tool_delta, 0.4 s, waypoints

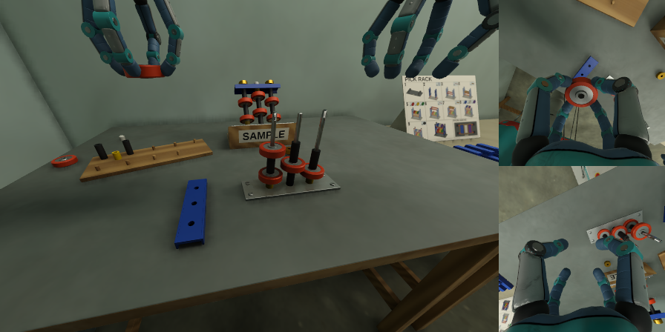R 203 -3 252, 0 100 0, -57 0 82, 57, tips 0 -35 123, 35 0 123, 0 35 123, -35 0 123. L -140 -6 259, -1 100 0, -5 0 100, 41, tips 0 27 123, 28 0 123, 0 -28 123, -26 0 123. Base. Head -15 30. Camera 216, 0 50 87, 100 0 0

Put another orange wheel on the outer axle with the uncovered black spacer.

R500500500500500501501t500500500i500500500m500500500r500500500 L500500500500500500485t500487495i480500492m500519493r520500491 B507510363
